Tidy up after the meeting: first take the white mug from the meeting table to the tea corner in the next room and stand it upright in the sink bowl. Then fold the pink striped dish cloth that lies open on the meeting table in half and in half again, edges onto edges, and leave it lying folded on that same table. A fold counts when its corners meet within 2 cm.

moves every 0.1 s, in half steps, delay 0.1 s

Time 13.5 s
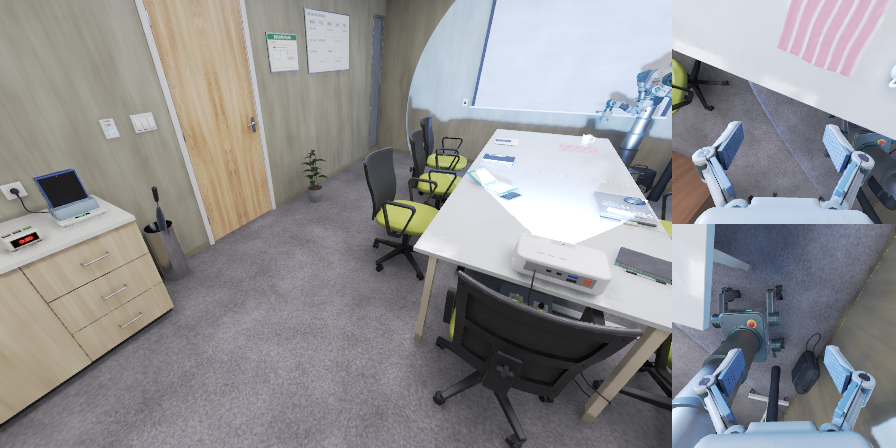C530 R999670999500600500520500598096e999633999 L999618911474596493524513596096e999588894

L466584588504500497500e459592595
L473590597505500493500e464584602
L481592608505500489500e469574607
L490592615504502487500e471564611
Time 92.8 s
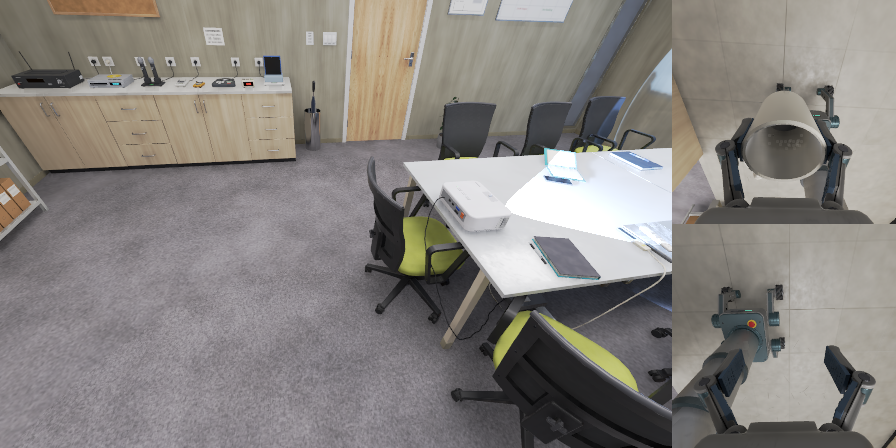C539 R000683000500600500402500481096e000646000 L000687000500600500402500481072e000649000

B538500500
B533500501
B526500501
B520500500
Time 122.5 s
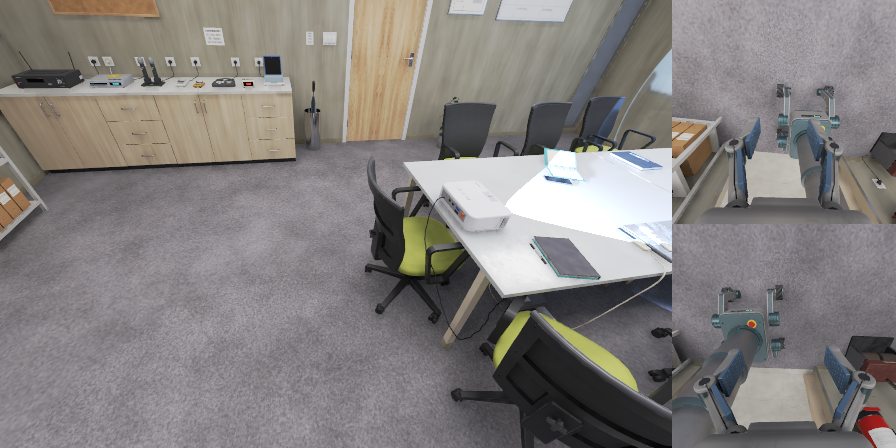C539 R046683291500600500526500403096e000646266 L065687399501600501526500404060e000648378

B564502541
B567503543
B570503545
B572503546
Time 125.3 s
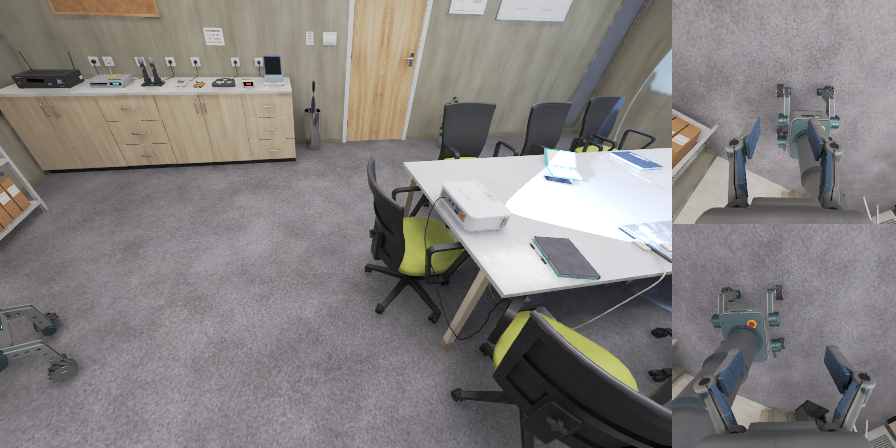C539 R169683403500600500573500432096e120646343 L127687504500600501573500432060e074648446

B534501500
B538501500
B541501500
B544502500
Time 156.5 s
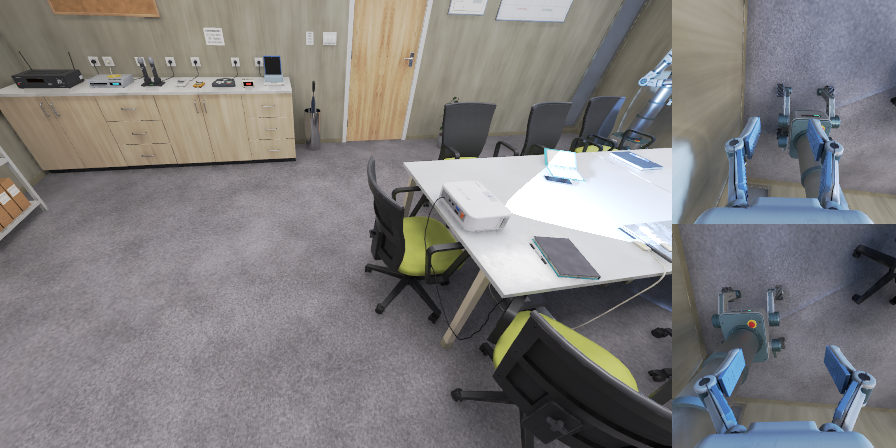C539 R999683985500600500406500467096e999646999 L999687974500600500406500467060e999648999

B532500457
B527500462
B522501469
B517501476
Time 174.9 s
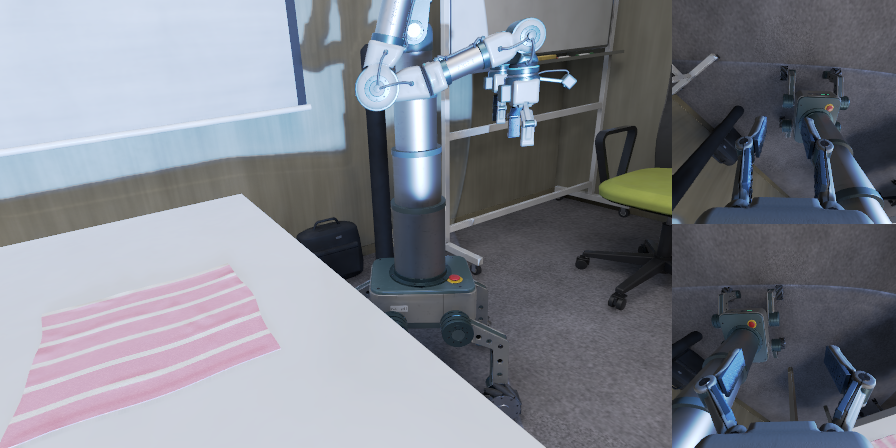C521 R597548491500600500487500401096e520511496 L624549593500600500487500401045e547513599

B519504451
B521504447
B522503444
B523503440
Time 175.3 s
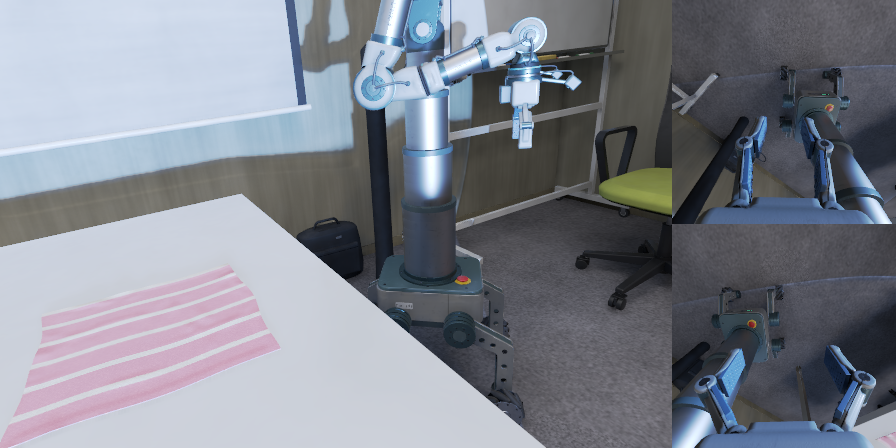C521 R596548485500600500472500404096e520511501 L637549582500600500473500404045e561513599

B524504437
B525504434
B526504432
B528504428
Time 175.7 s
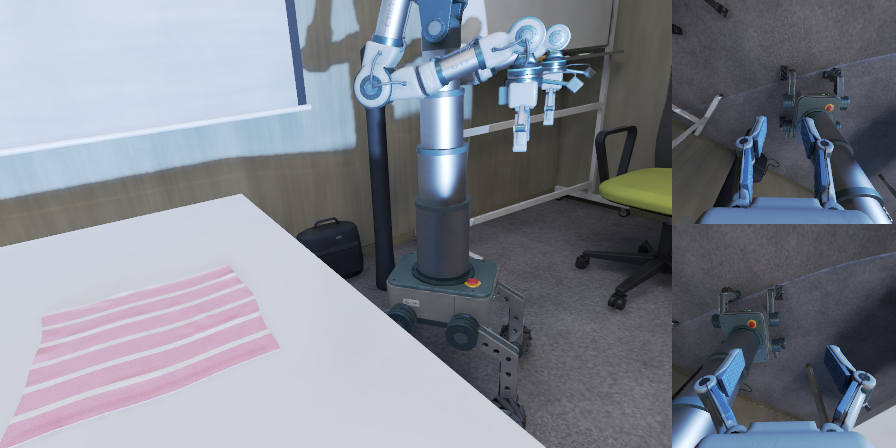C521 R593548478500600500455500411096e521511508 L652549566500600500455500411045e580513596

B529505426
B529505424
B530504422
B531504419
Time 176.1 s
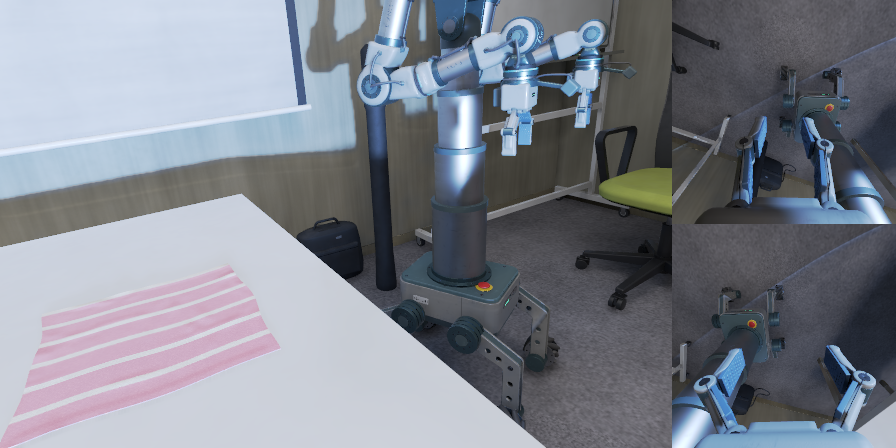C521 R587548470500600500437500423096e524511515 L664549543500600500437500423045e601513589

B532504418
B532505416
B532505415
B533505414
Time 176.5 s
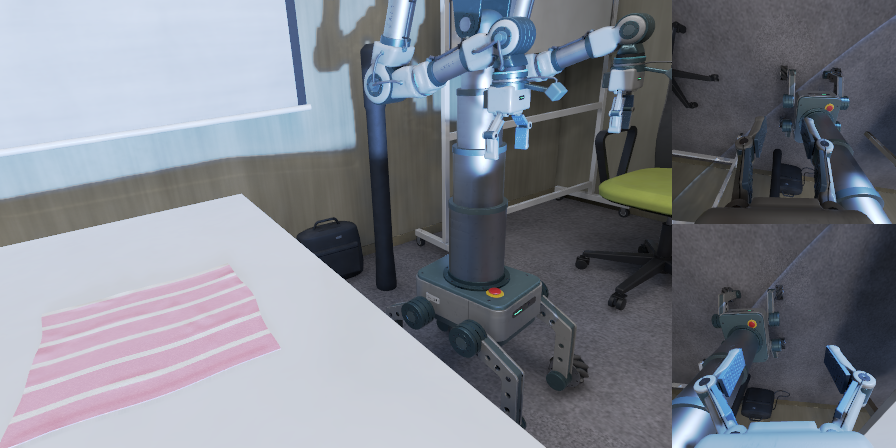C521 R580548463500600500420500441096e529511522 L672549515500600500420500440045e622513575

B534504413
B534504413
B534505412
B534505412
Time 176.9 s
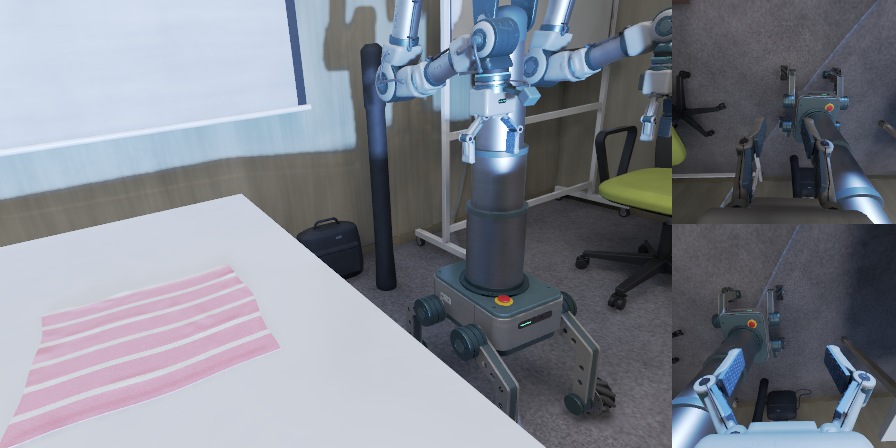C521 R571548459500600500408500460096e536511528 L673549488500600500408500460045e639513555

B534505411
B534505411
B534505412
B534504412
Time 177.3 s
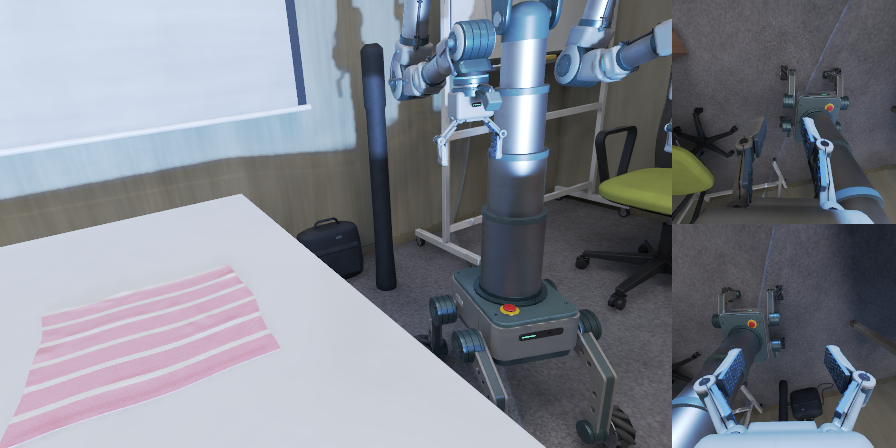C521 R559548456500600500401500489096e545511533 L665549454500600500401500489045e651513531

B534504413
B533505414
B532505416
B532504418
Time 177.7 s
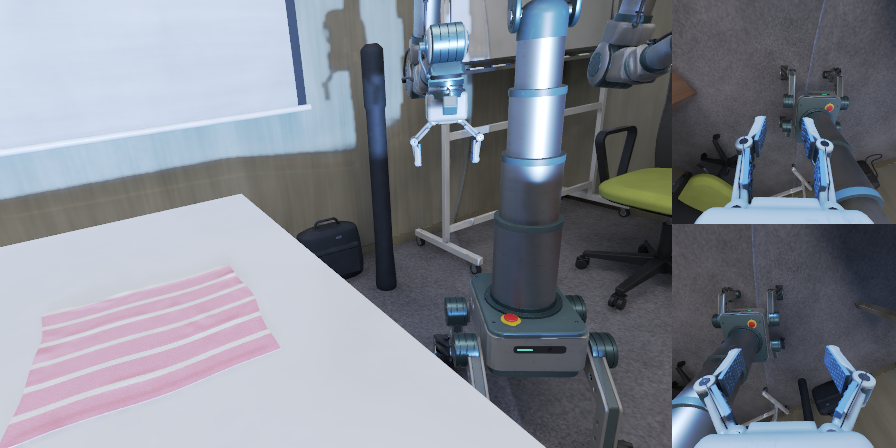C521 R549548456500600500401500512096e554511534 L652549430500600500401500512045e656513505

B532504419
B531505420
B529505422
B529504425
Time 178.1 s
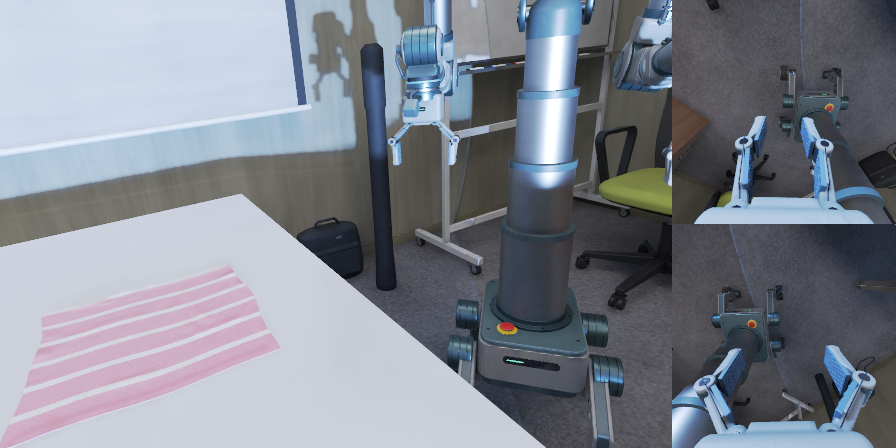C521 R538548459500600500408500539096e563511533 L629549407500600500408500538045e655513480

B528504428
B527504430
B526504432
B525504436
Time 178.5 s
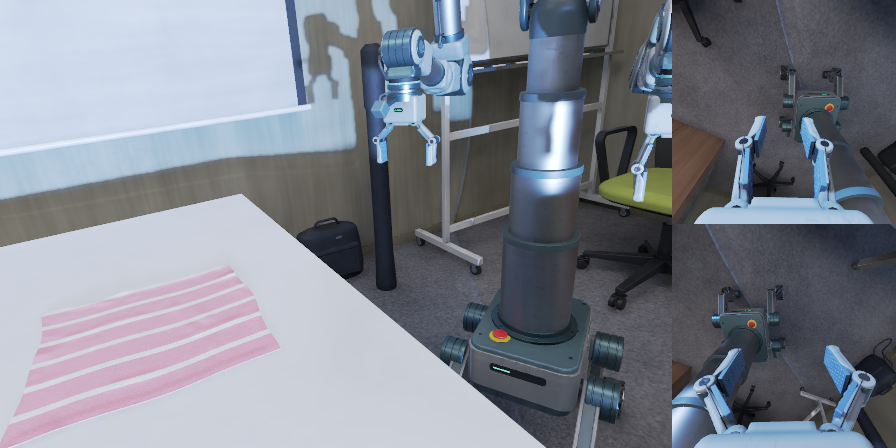C521 R530548464500600500418500558096e570511531 L608549393500600500418500558045e649513459

B523504439
B522504442
B521503445
B520503448
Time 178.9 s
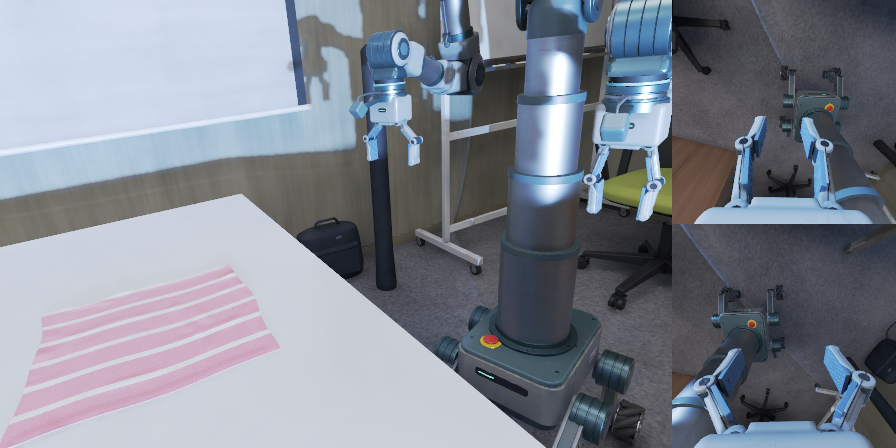C521 R525548469500600500429500570096e576511528 L590549386500600500429500570045e640513442

B518503452
B517503456
B515503461
B514503464
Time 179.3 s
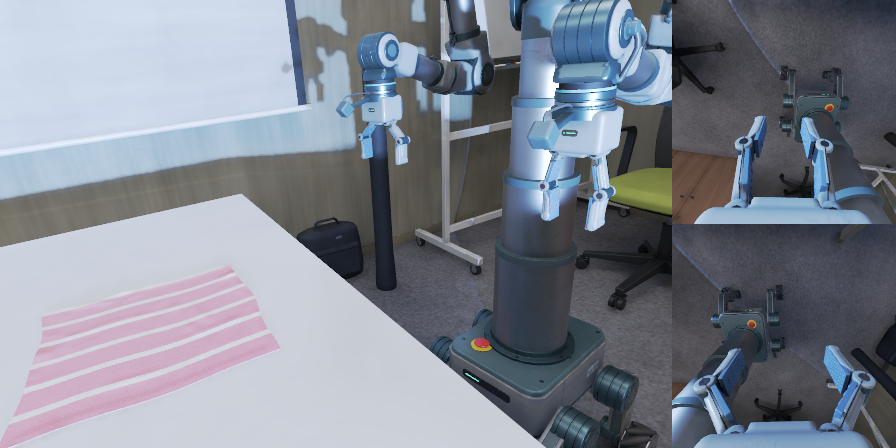C521 R520548475500600500442500581096e580511524 L570549382500600500442500581045e631513431

B512502468
B511502472
B509502477
B507502481
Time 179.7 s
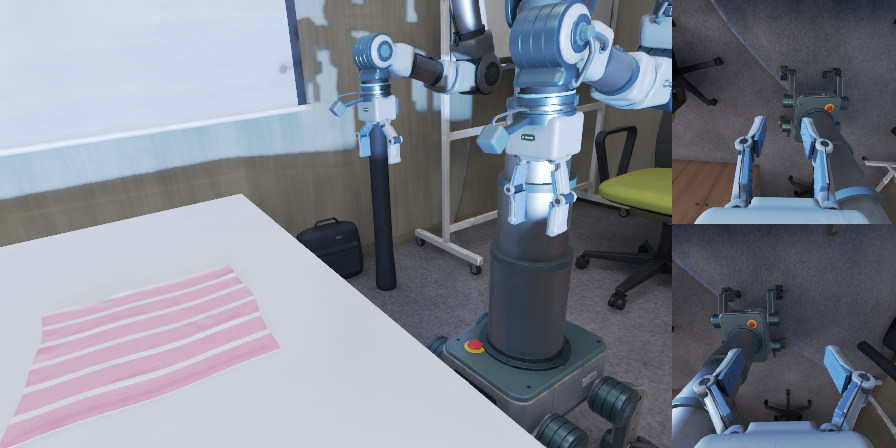C521 R518548478500600500449500586096e583511522 L560549381500600500449500586045e624513424

B505501485
B504501489
B503500494
hold
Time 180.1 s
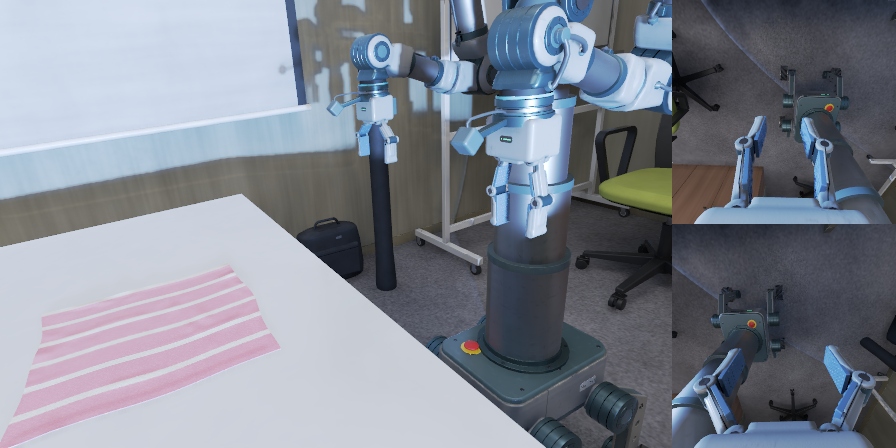C521 R517548480500600500454500589096e584511520 L553549381500600500454500589045e620513420

hold
hold
hold
hold
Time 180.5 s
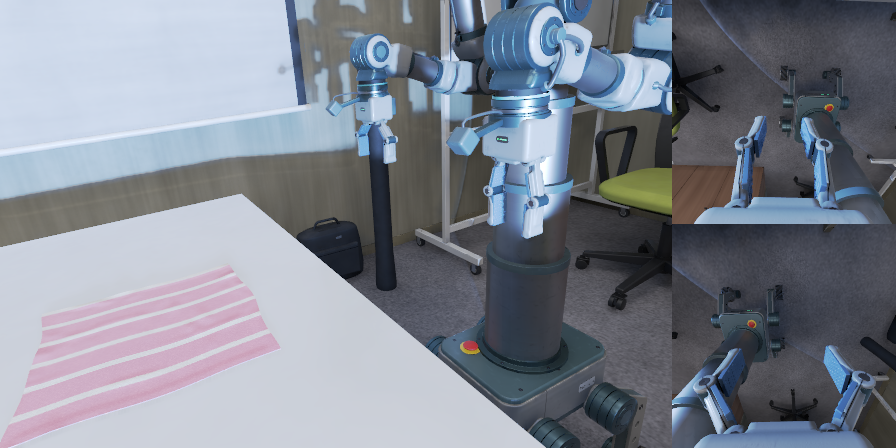C521 R517548480500600500455500589096e584511520 L553549381500600500454500589045e620513420

hold
B504499500
B514498500
B528497499
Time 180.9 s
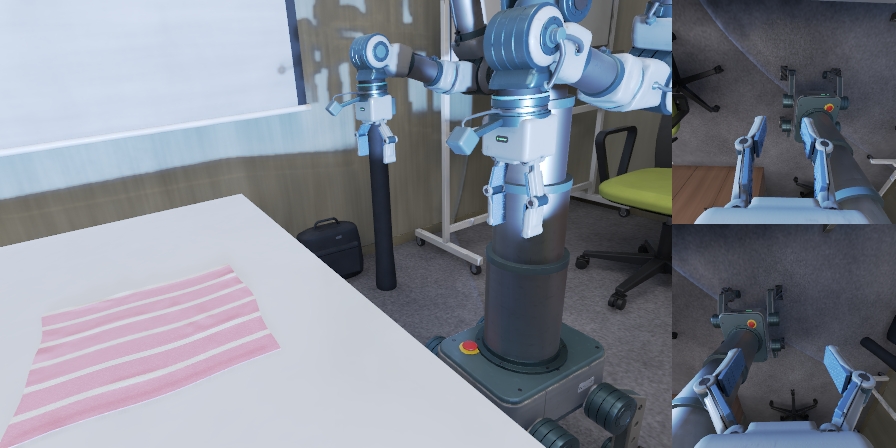C521 R517548480500600500455500589096e583511520 L553549381500600500454500589045e619513420

B540495498
B550493498
B557493498
B562492498
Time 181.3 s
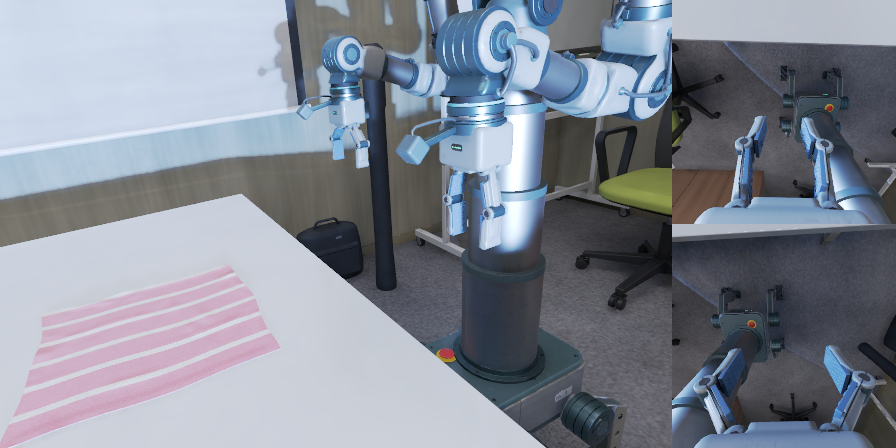C521 R499548474500600500455500589096e569511515 L535549374500600500455500589045e605513415

B564492498
B563492499
B558493499
B551494498
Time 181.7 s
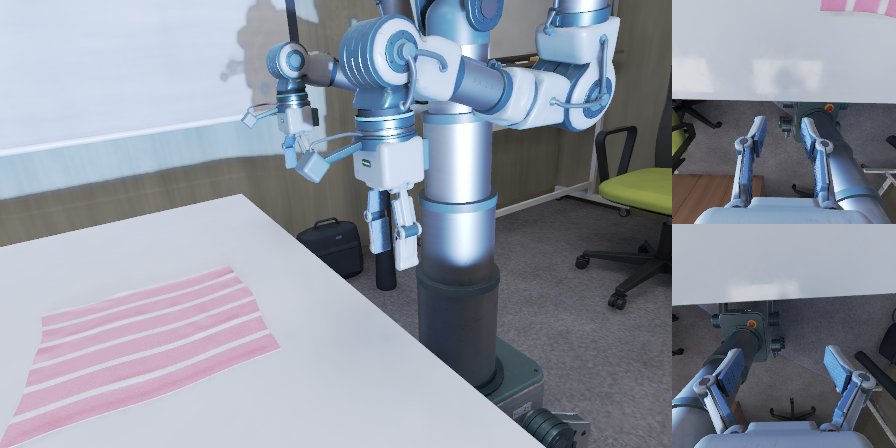C521 R473548465500600500455500589096e543511506 L508549366500600500455500589045e579513405

B541495498
B530496499
B516498500
hold
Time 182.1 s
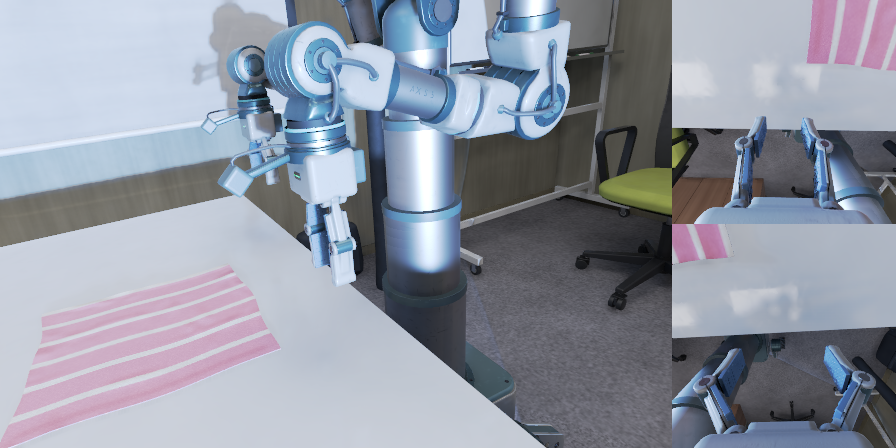C521 R457548460500600500456500590096e526511500 L492549360501600500456500590045e561513399

hold
hold
hold
hold
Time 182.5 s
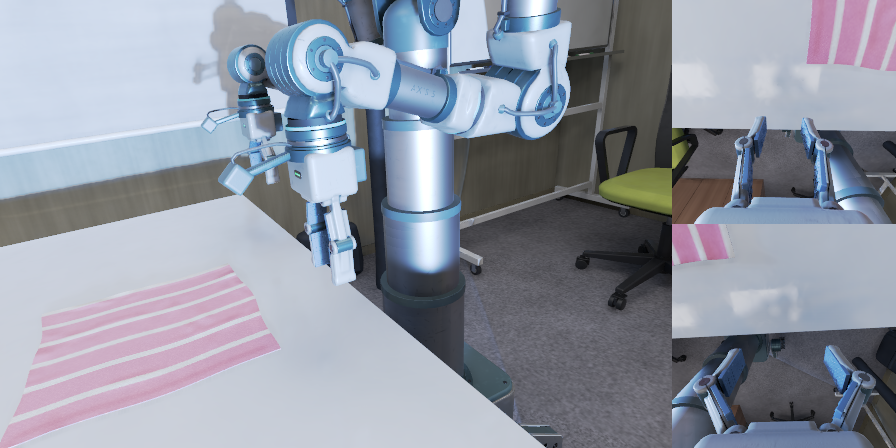C521 R458548460500600500456500590096e525510499 L493549360500600500456500590045e560513399

hold
hold
hold
R497498496500496500500 L498498499500504500500
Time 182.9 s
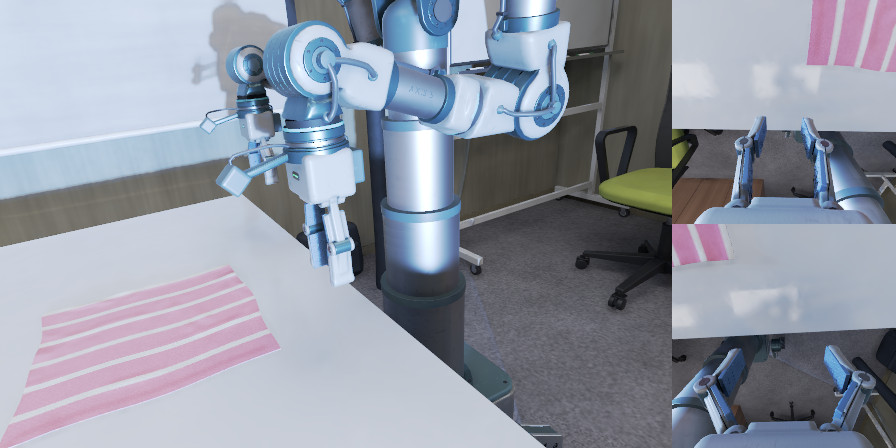C521 R458548460500600500456500590096e525511499 L492549360500600500456500590045e560513399

R492498489500492500496 L490500497500508500500
R485500481500484500500 L481500497500516500500
R478502473500478500493 L472500497500522500500
R469502464500472500500 L464502496500528500500
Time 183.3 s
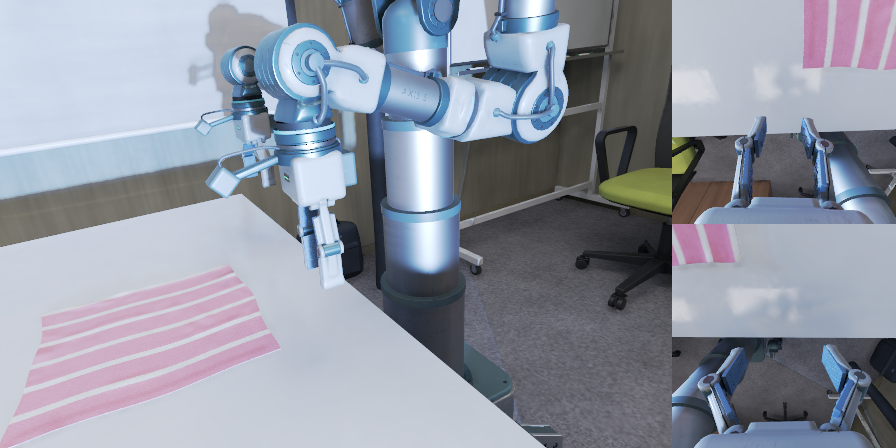C521 R456548458500600500450500587092e522512499 L490549360500600500461500592045e559514397

R464502460500468500495 L458502495502532501500
R462502459500464500500 L456502494502534501500
R462502459500464500496 L456502494499534502500
R463502457500464500500 L455502496499536502500
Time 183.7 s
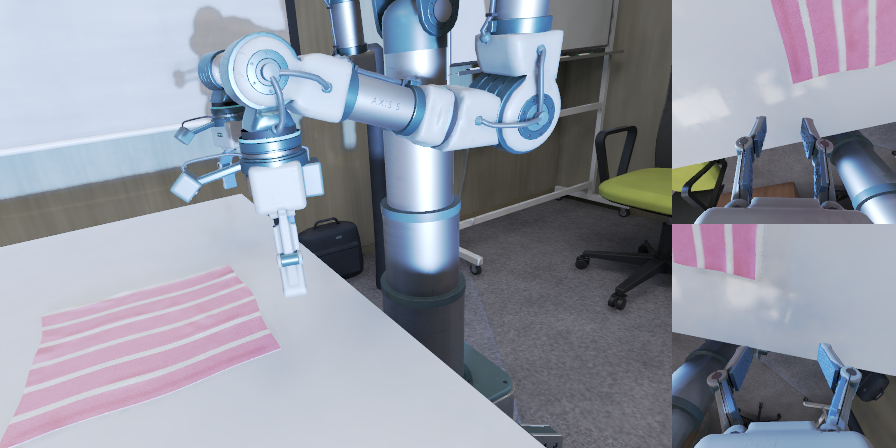C521 R447550449500600500429500570081e509514497 L480550359501600500486500599045e553515389

R463502457499466502496 L458502495502536501500
R463502457497466501500 L458502495502534501500
R461502458500464500496 L456502494499534502500
R461502458500464500500 L456502494499536502500
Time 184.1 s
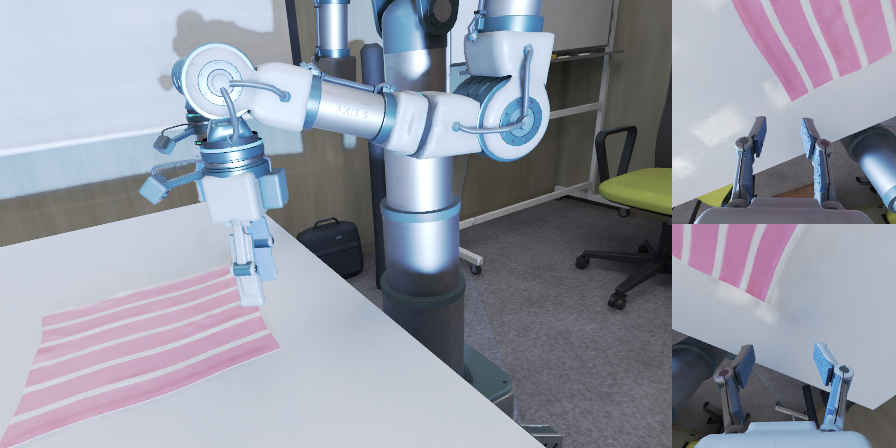C521 R439551439500600500413500549072e496515494 L470551357500600500513500599045e546515381

R463502457499466502496 L457502497502536501500
R463502457497466501500 L458502495502534501500
R462502459497464501496 L456502494501534503500
R462502459500464500500 L456502494499534502500
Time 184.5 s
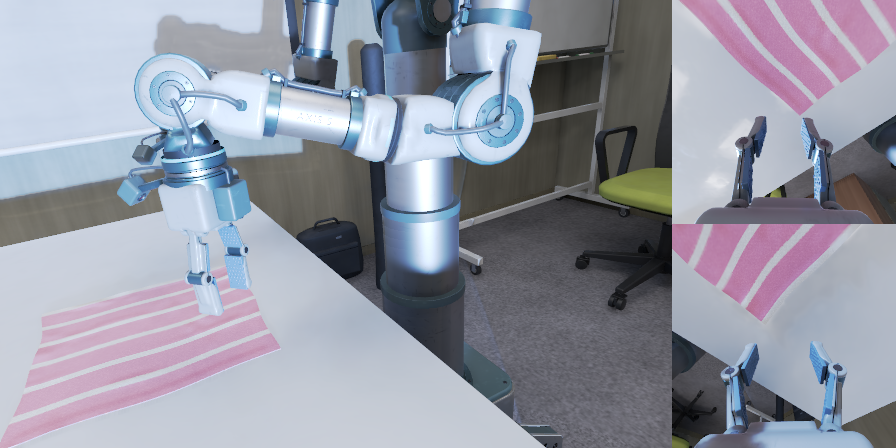C521 R430552430500600500403500525063e483513489 L460552356500600500538500592045e538514373

R463502457500466500496 L456502494500534500500
R463502457499466502500 L455502496502536501500
R463502457497464501496 L457502497501536503500
R463500457498464499500 L458500495501534503500
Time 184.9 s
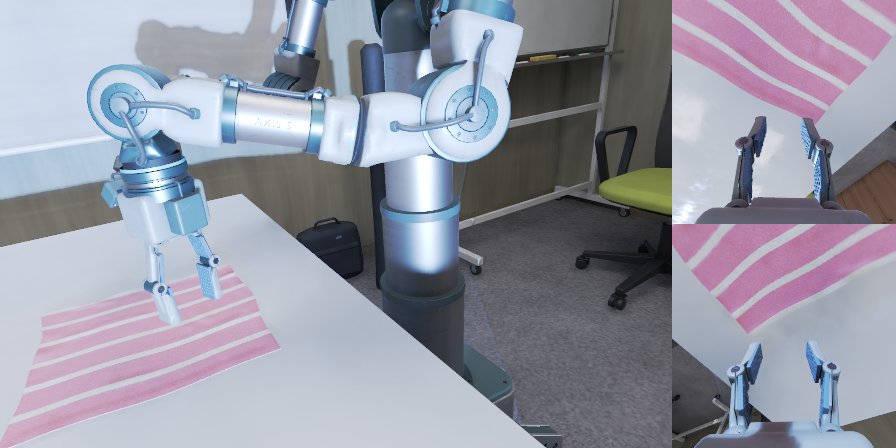C521 R422553421500600500400500498055e472510484 L450554355501600500561500579045e530511367

R463500457500464500496 L456500494500534500500
R462502459499466502500 L456502494500534500500
R462502459499466502496 L458502495501534503500
R469500464499470502500 L464500496501530503500
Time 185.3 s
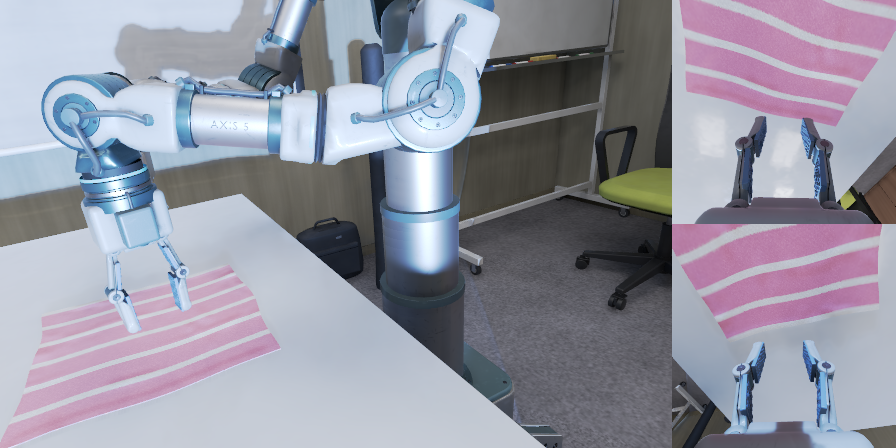C521 R413555411501600500404501472046e462506477 L441555354501600500579499561045e521507362

R475498470497474501500 L470498496499526502500
R484498479497482501500 L479498498499518502500
R488498488500490500500 L488498501502510501500
L495498502502506501500
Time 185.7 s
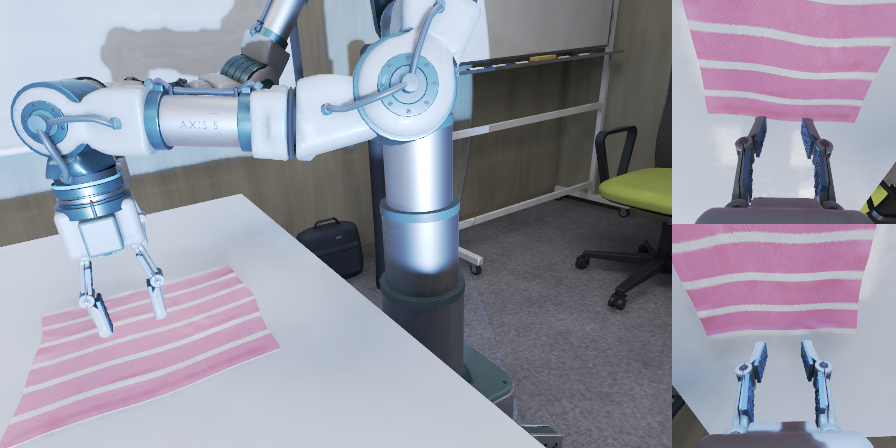C521 R408555405500600500410500456044e456501471 L434555353500600500588500547045e515504359

R501498498499498502500
R502496501
hold
hold
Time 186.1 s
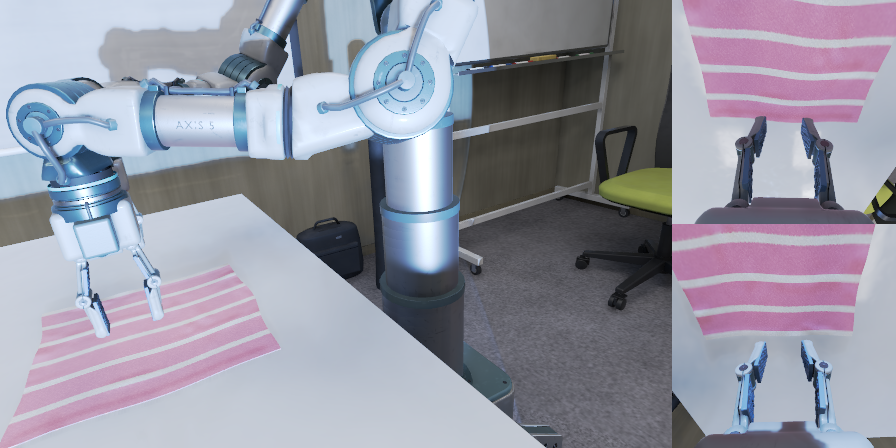C521 R407555405500600500411500454044e455501470 L434555353500600501589500545045e514503359

hold
R504498500
hold
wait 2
R506508501 L504508500
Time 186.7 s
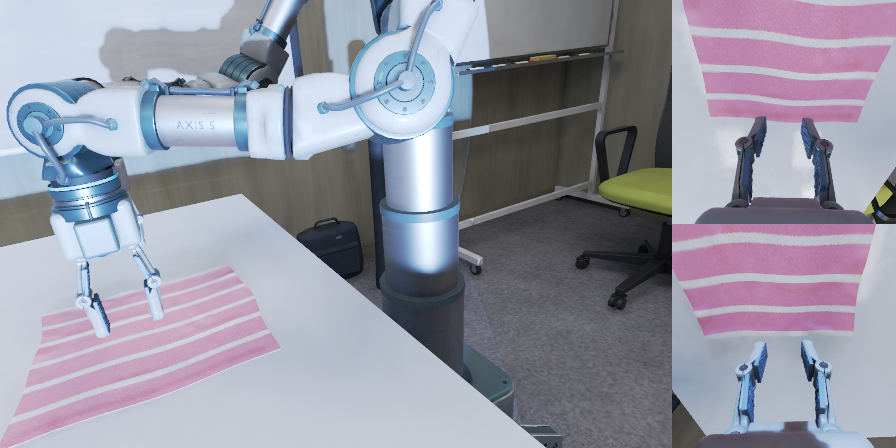C521 R408555405500600500411500455044e455501470 L434555353500600501589500545045e514503359

R511524501 L506522501
R517546502 L510540503498500499500
R519560503500500500500 L510554503
R514564503 L508560502
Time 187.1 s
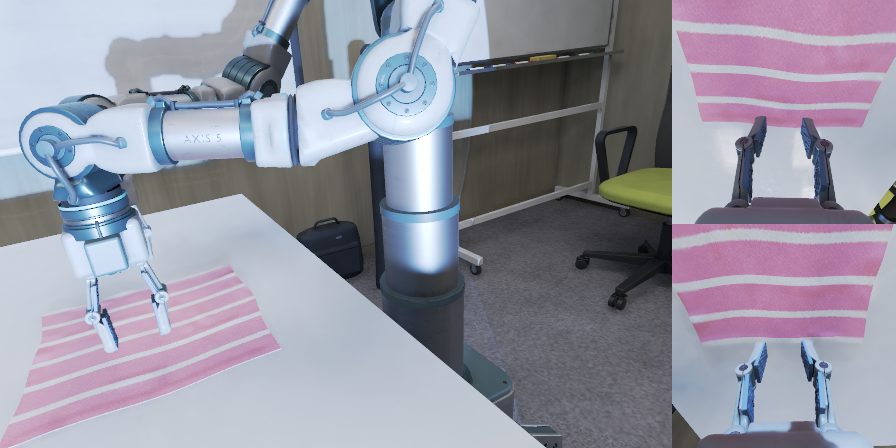C521 R409561405500600500411500454044e457502470 L435560353500600500589500545045e515504359

R509558500 L506556501
R504546500 L504546502
R502532501 L502532501
R502518501 L502518501
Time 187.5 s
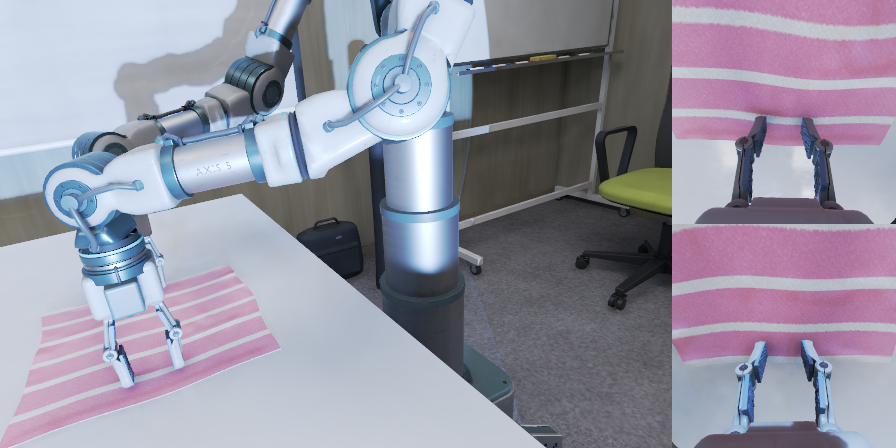C521 R411575405500600500411500454044e459503468 L435574353501600500589499545045e514504361

R502508501 L504512502
R502508501 L504512502500500500497
L504512502500500500508
hold
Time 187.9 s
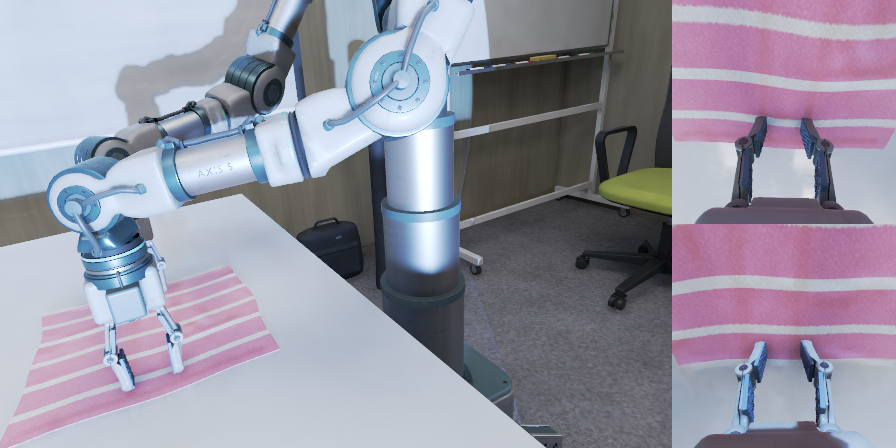C521 R412576405500600500411500454044e458502467 L435575353500600500589500545045e513503361

hold
hold
hold
R502506501500502500490 L504508502501498498490
R502502501500502500490 L504504502501498498490
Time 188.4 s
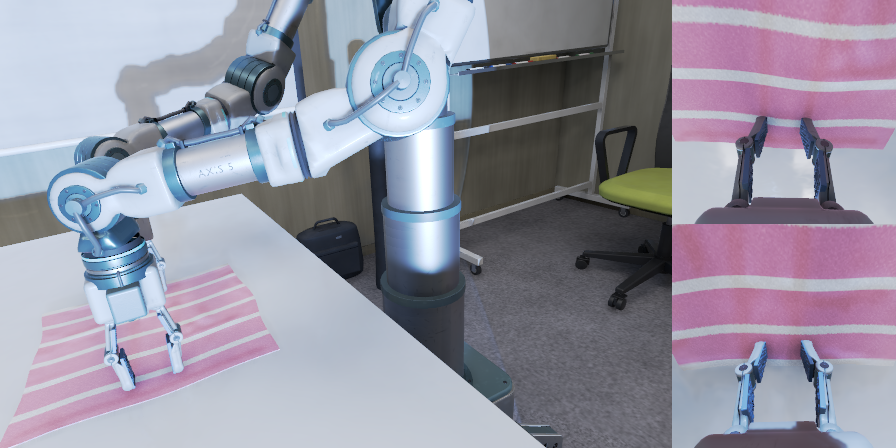C521 R411576405500600500411500454044e458502466 L435575353500600499589501545044e513503361

R502502501500500500490 L504502502500500500490
R501504503500500500490 L506504501500500500490
R501504503500500500490 L506504501501500498490
R501504503500500500492 L504504502501500498492
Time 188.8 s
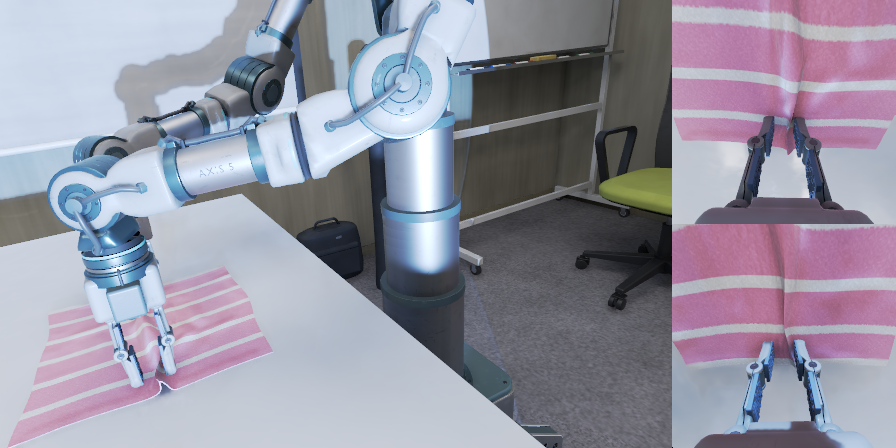C521 R411576405501600500411501455023e458502467 L435574353499600500589501546023e514504361

hold
hold
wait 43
R503504504500500500491 L504504502500500500491
hold
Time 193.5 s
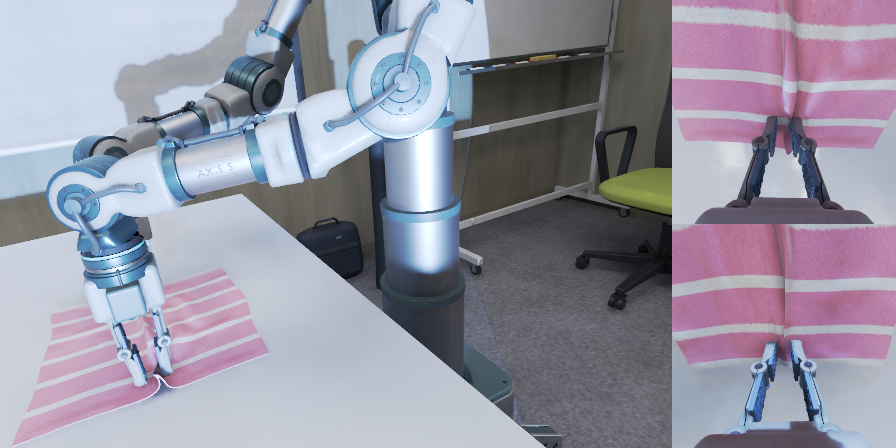C521 R411576405501600500411500455018e458502467 L435574353500600500589500546017e514504361

hold
R502504501500500500497
hold
R502502501500500500505
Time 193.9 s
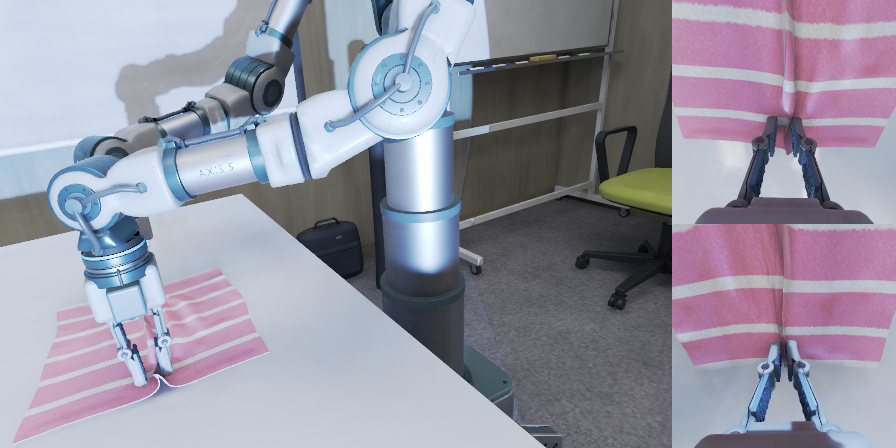C521 R411576405500600500411500455003e459502467 L435574353499600500589501546016e514504361

L504504500501500498497
hold
L504502502500500500505
hold
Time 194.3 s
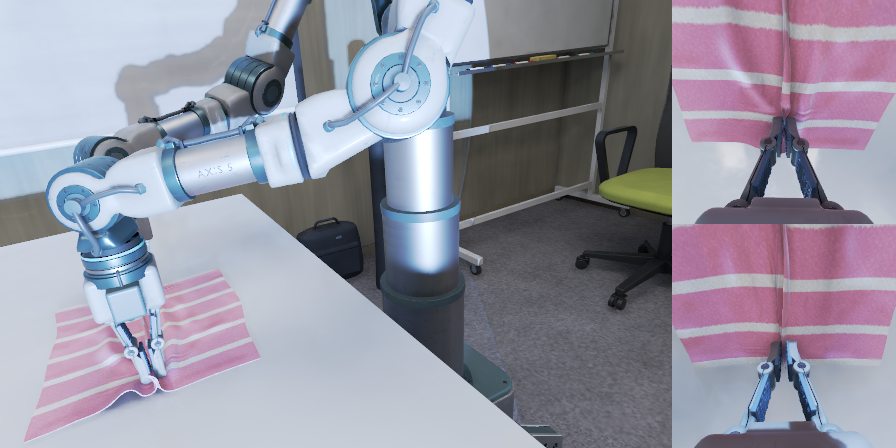C521 R411576405500600500411500454006e459502467 L435574353500600500589500546003e514504361

hold
hold
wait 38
R501502503500500500495 L503502499501500498495
hold
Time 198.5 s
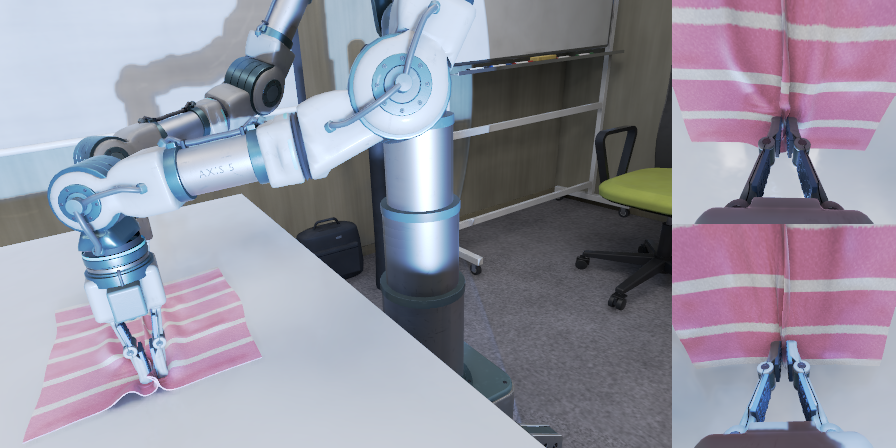C521 R411576405500600500411500454006e459502467 L435574353499600500589501545006e514504361

hold
R504500502 L504500500
R504496502 L504496500
R502490501 L504490500
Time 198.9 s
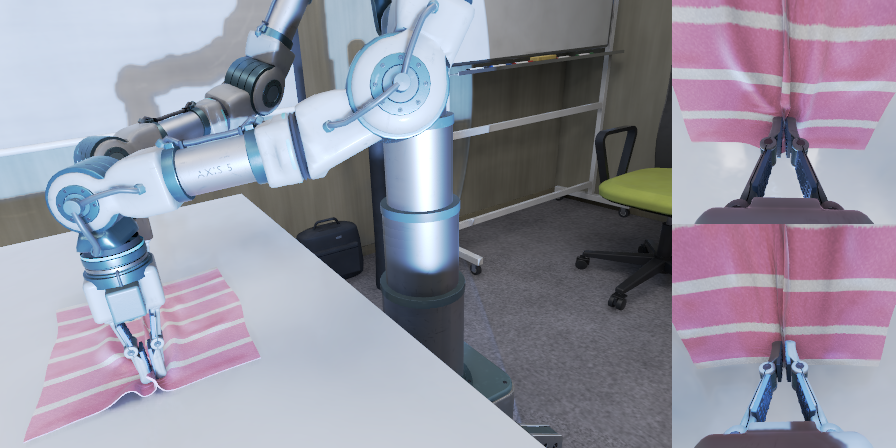C521 R412576405500600500411500454002e459502467 L435574353500600500589500545002e514504361

R501482503 L504482502
R501470503 L502470501
R504464502e502502501 L502464501
R504468502 L503468499
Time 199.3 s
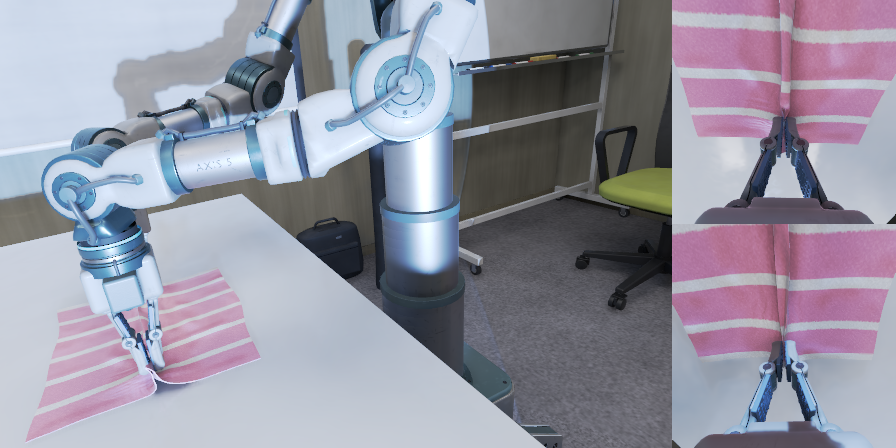C521 R411572405500600500411500455002e459503468 L435570353500600500589500545002e515504361

R504478502 L503478499
R500486500 L500486500e495498506
hold
hold
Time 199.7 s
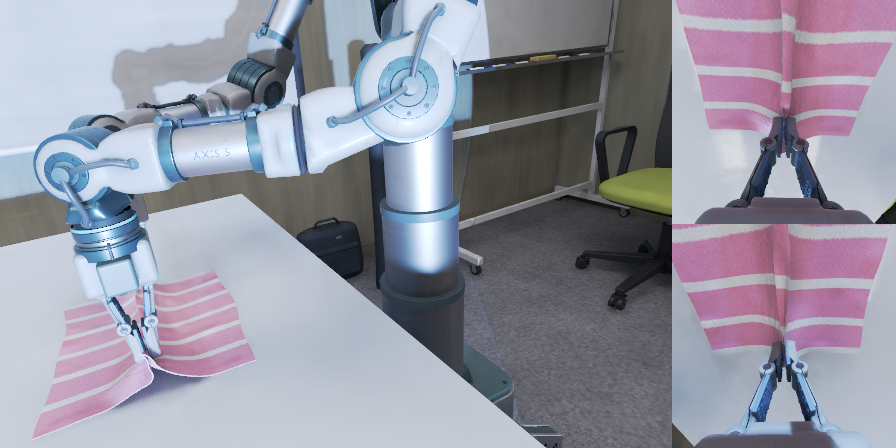C521 R412568405500600500411500455002e459503469 L435567353500600500589500545002e515505360

hold
hold
R500488500 L501488498
R496476498 L496476496
R490458493 L490458493
